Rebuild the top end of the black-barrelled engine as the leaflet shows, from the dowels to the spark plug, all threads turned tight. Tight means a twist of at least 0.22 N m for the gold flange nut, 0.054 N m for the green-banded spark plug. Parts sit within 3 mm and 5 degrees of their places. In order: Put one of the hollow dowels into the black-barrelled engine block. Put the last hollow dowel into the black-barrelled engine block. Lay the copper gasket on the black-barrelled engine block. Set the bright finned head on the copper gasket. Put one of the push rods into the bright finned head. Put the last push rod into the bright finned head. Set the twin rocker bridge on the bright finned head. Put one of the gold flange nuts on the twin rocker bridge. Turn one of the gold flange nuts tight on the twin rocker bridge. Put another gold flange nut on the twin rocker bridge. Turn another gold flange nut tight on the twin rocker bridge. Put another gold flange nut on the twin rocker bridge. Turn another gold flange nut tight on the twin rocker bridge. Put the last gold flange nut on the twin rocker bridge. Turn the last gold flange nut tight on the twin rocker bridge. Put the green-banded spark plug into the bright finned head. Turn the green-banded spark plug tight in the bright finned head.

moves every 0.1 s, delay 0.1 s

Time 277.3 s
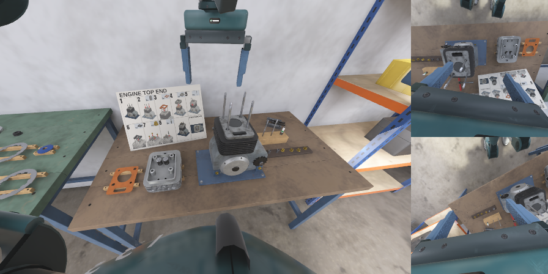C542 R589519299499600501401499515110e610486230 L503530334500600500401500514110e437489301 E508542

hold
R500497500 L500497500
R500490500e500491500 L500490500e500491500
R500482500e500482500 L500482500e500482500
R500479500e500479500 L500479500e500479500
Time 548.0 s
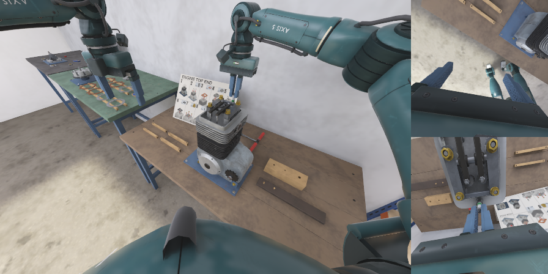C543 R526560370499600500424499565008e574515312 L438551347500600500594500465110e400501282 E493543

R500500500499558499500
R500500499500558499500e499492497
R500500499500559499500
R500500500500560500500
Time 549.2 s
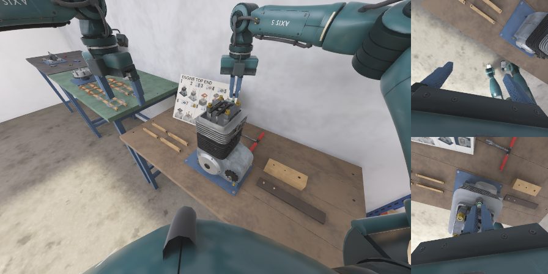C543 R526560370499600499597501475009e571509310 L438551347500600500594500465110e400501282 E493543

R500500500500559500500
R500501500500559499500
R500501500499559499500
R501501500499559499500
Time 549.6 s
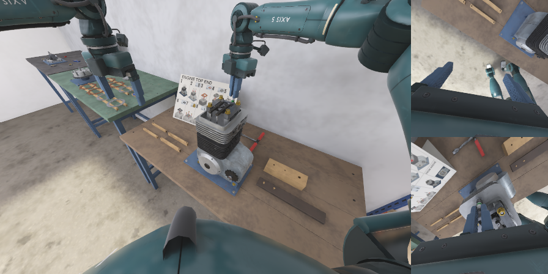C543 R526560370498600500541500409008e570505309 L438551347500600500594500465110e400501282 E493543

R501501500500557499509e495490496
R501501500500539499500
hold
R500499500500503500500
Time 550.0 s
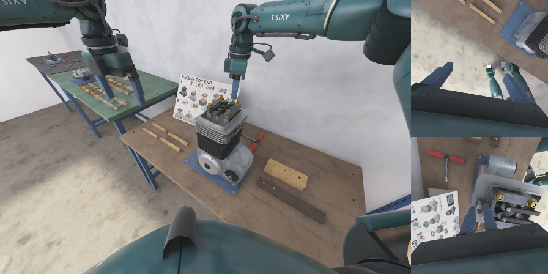C543 R527560370499600499475499403017e568502308 L438551347500600500594500465110e400501282 E493543

R500499500500499500500
R500500500500480500500
R500500500500456500500
R499500500500444501500
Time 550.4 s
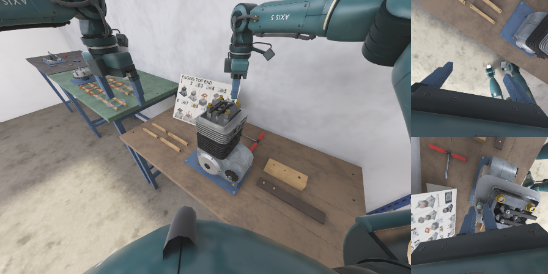C543 R527560370499600499496499400017e568503308 L438551347500600500594500465110e400501282 E493543

R499500500500441501500
R500500500500441501500
R500500500500441501500
R500500500500441501500
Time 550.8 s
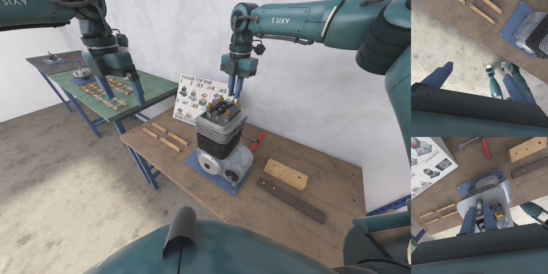C543 R526560370499600499575500433017e570506309 L438551347500600500594500465110e400501282 E493543

R500500500501441501500e502504502
R500500500501441500500
R500500500500441500500
R500500500500441501500
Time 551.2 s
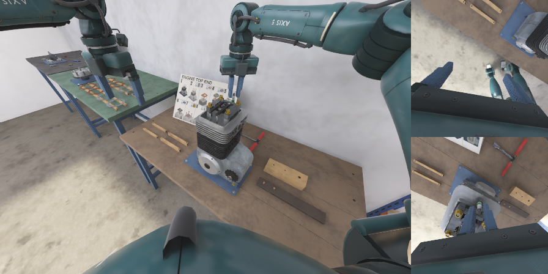C543 R526560370499600499598501518017e572509310 L438551347500600500594500465110e400501282 E493543

R500500500500442501500
R500500499500442500500
R500500500500442501500e501503501
R500501500500441501500
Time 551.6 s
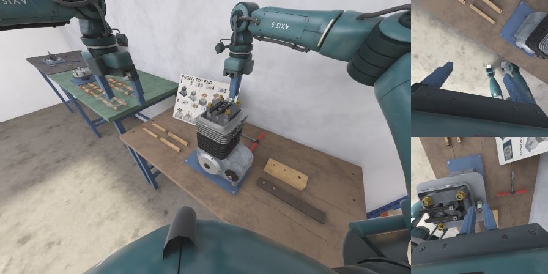C543 R526560370499600499548501588017e573512311 L438551347500600500594500465110e400501282 E493543

R500500500500441501500
R500500500500441500500
R501500500501442500500
R501501500500441501500
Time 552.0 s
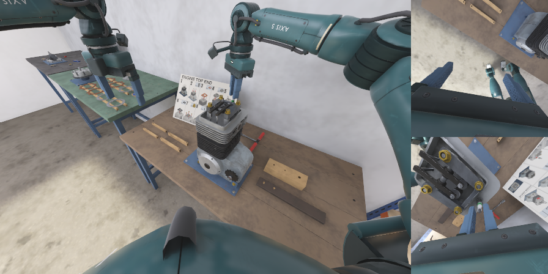C543 R526560370499600499461500592017e573514312 L438551347500600500594500465110e400501282 E493543

R500500500500441501500
R500500501500442500500e499502501
R500500500500441500500
R499500500500442501500
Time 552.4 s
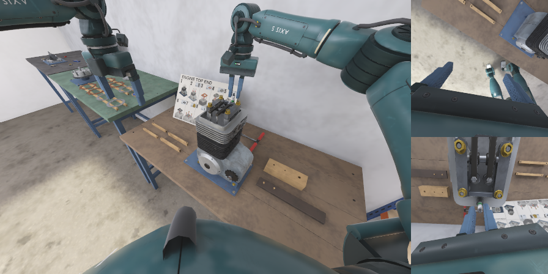C543 R527560370499600499404499528017e574516313 L438551347500600500594500465110e400501282 E493543

R500500500500442500489
R501500500500462500500
R500500500500485500500
R500500501500497500500
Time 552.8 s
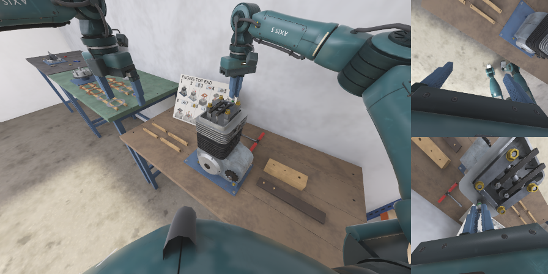C543 R527560370498600499408498461009e574518313 L438551347500600500594500465110e400501282 E493543

hold
R500500500500500500497
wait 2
R500500500500525500500
R500500500500550500500e501495498
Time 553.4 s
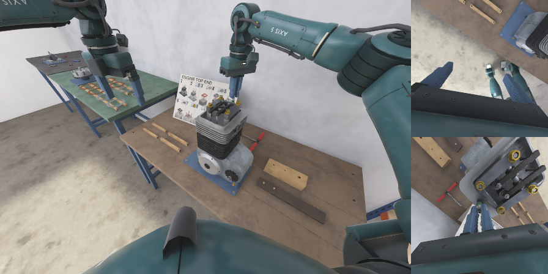C543 R526560370499600499406498465009e574518313 L438551347500600500594500465110e400501282 E493543

R500500500500559499500
R500500500500560499500
R500500500500558499500
R501500500500558500500
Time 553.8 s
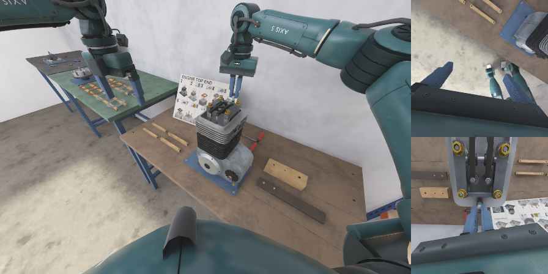C543 R526560370499600499413499550009e573516313 L438551347500600500594500465110e400501282 E493543

R500500500500559500500e499493498
R500500500500559499500
R500500500500559499500
R500500500500559499500
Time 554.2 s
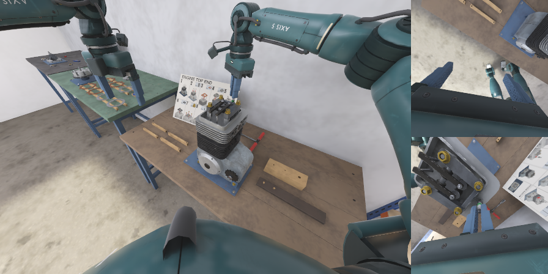C543 R526560370499600499485500599009e573514312 L438551347500600500594500465110e400501282 E493543

R500500500499559499500
R500500500500559500500e498493499
R500500500500559499500
R500500500500559499500
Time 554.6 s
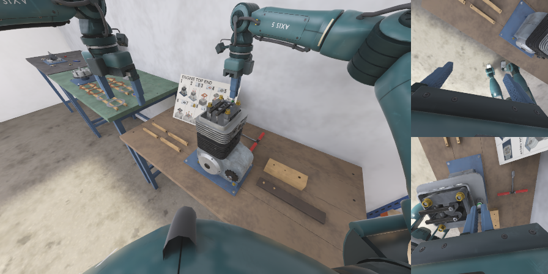C543 R526560370498600499568502573009e572512311 L438551347500600500594500465110e400501282 E493543

R500500500500559499500
R500500500500558499500
R500500500500558499500e496491497
R500500500500559499500
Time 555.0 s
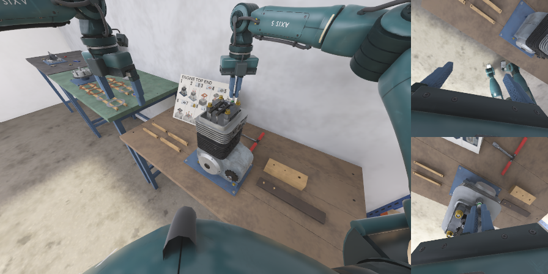C543 R526560370499600499600501493009e572510311 L438551347500600500594500465110e400501282 E493543

R500500500500559499500
R500500500500558500500
R500500500500558499500
R500501500499559499500
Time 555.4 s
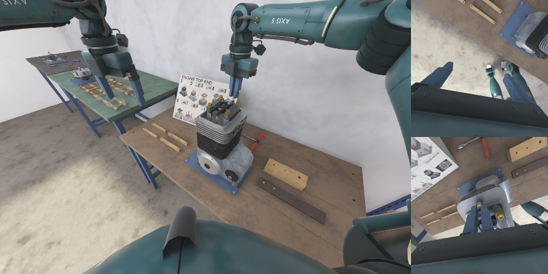C543 R526560370498600500557501418009e571506309 L438551347500600500594500465110e400501282 E493543

R500501500500559499500e495491497
R500501500500554499509
R500501500500534500500
R500500500500512500500
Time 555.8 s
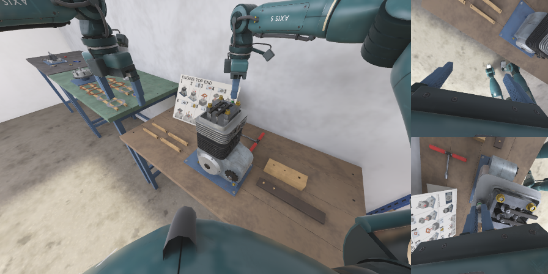C543 R526561370499600499479499402014e569503308 L438551347500600500594500465110e400501282 E493543

R501499500
R500499500500496500500
R500500500500475500500
R500500500500453500500
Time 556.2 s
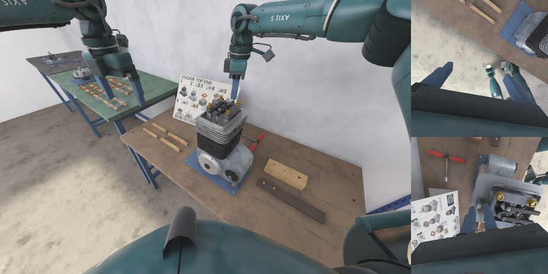C543 R526560370499600500482499402018e569503308 L438551347500600500594500465110e400501282 E493543

R500500500500444501500
R500500500500441501500
R500500500500441501500
R499501500500441500500e501505502
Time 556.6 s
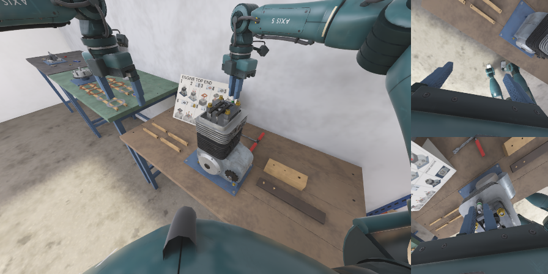C543 R526560370498600499562500421018e571506309 L438551347500600500594500465110e400501282 E493543

R500500500500441500500
R500500500500440501500
R500500500500441501500
R500500500500441501500
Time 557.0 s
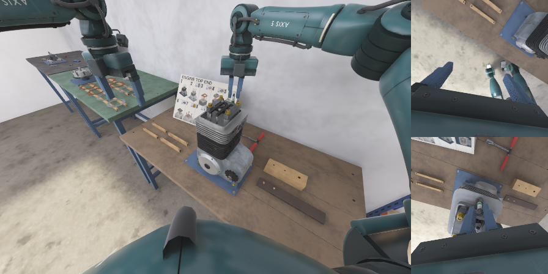C543 R526561370499600499600501500018e571509311 L438551347500600500594500465110e400501282 E493543

R500500499500441501500
R500500500500441501500e502504500
R500501500501441501500
R500500500501442500500
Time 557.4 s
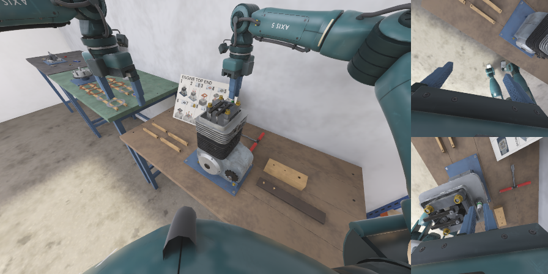C543 R526560370498600499563502578018e572512311 L438551347500600500594500465110e400501282 E493543

R500500500500442500500
R500500500500441501500
R500500500500440501500
R501500500500441500500e500502501
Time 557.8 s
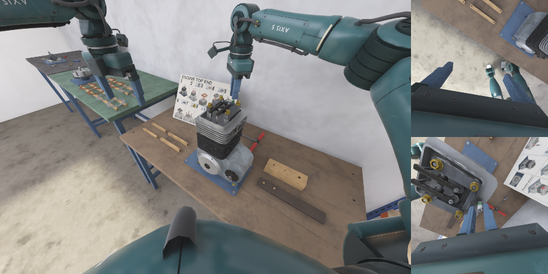C543 R526561370498600499478500598018e573514312 L438551347500600500594500465110e400501282 E493543

R501500500500442500500
R500500500500441500500
R500500500500441501500
R500500501500442501500
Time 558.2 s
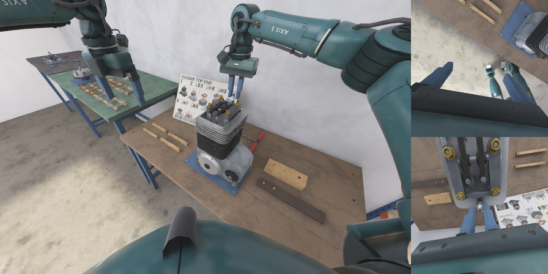C543 R527561370499600499410499544018e574516313 L438551347500600500594500465110e400501282 E493543

R500500501500442500500
R500501500500446500489
R500500500500465500500
R500500500
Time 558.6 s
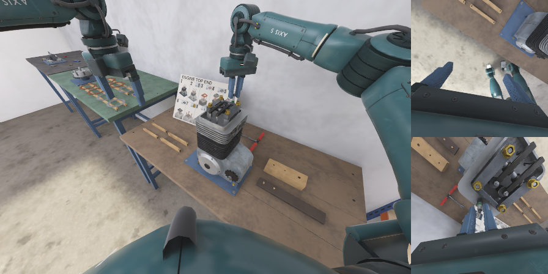C543 R527561370499600499407498465012e574518313 L438551347500600500594500465110e400501282 E493543

hold
R500499500500504500500
R500499500500525500497e500495498
R500500500500547500500
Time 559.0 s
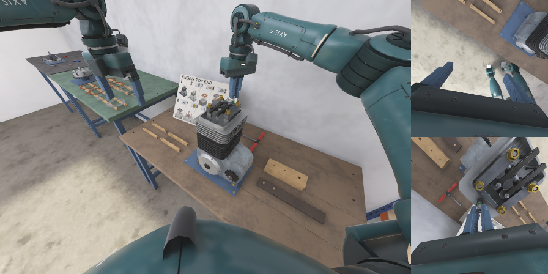C543 R526561370499600499406498467009e574519313 L438551347500600500594500465110e400501282 E493543

R501499500500557499500
R501499500500559499500
R500499500500559499500
R500499500500559500500e500493498
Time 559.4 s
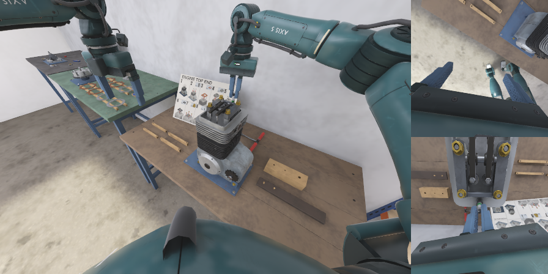C543 R526561370499600499413499550009e574516313 L438551347500600500594500465110e400501282 E493543

R500499500500559500500
R500500500500559499500
R500499499500559499500
R500499499500559499500
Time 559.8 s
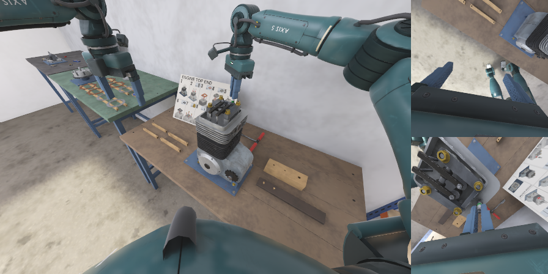C543 R526561370499600499485501599009e573515312 L438551347500600500594500465110e400501282 E493543

R500499500500558499500e497493498
R500499500499559499500
R500499500500559500500
R500499500500559500500
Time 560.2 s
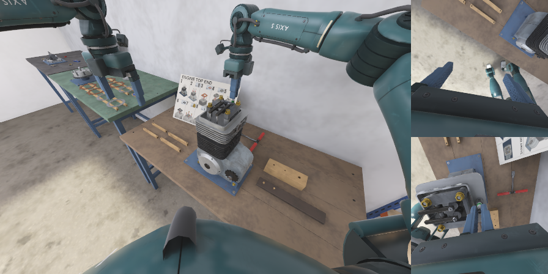C543 R526561370499600499567502574009e572512311 L438551347500600500594500465110e400501282 E493543

R500500500500559499500e497492497
R500500500500559499500
R500500500500560499500
R500500500500559499500
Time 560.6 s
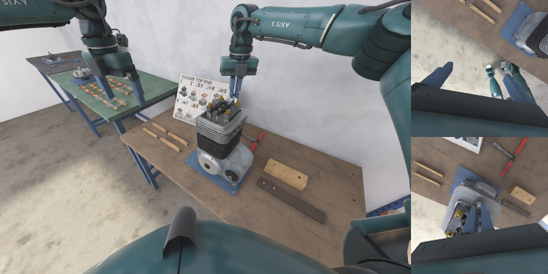C543 R526561370498600500600502493009e572509310 L438551347500600500594500465110e400501282 E493543

R500500500500558499500
R500500500500558499500
R500500500500559500500e496491497
R500500500500559500500
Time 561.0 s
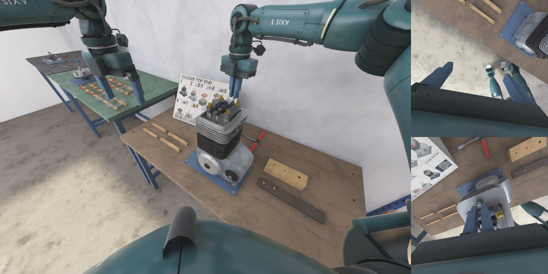C543 R526561370499600499557500418009e571507310 L438551347500600500594500465110e400501282 E493543

R500500500499560499500
R501500500499554499509
R501500500500533499500
R500500500500512500500
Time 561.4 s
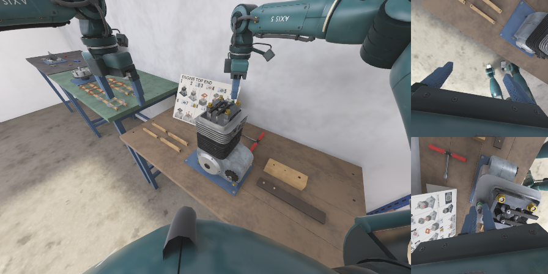C543 R527560370499600499479499402017e569504308 L438551347500600500594500465110e400501282 E493543

R499500500500502500500
R500500500
hold
hold
R500500500500475500500
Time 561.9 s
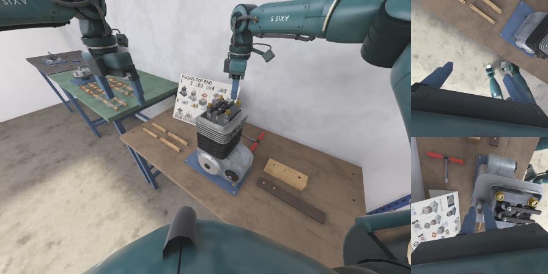C543 R527560370499600499474499403018e569503308 L438551347500600500594500465110e400501282 E493543

R500500500500450501500
R500500500500441501500
R500500500500441501500e502505502
R499500500500441501500
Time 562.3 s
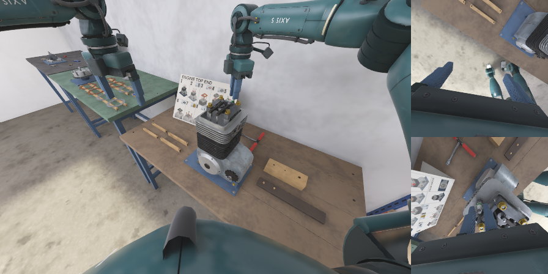C543 R527560370499600499533500405018e570506309 L438551347500600500594500465110e400501282 E493543

R499500500500441501500
R500500500501441500500
R500500500501441501500
R500500499500442501500
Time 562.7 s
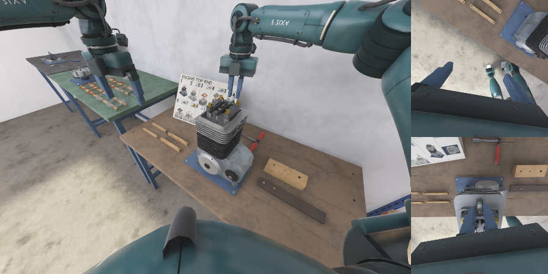C543 R526560370499600499594501467018e571508310 L438551347500600500594500465110e400501282 E493543

R500500500500441500500
R500500500500441500500e501503501
R500500500500441501500
R500500500500441501500
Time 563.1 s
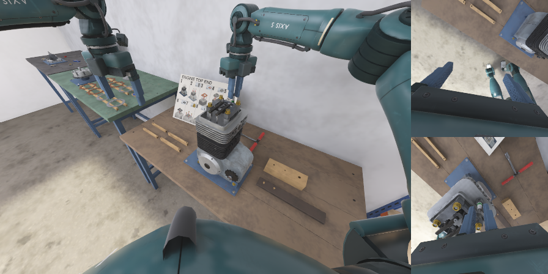C543 R526561370499600499585501553018e572511311 L438551347500600500594500465110e400501282 E493543

R500501500500441501500
R500500500500442501500
R501500500500442500500
R501500500501441500500e502502500
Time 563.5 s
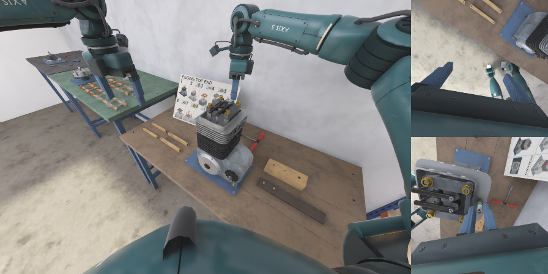C543 R526561370498600499512501599018e573514312 L438551347500600500594500465110e400501282 E493543

R500500500500441501500
R500499500500440501500
R500500500500441500500
R500501500500442500500
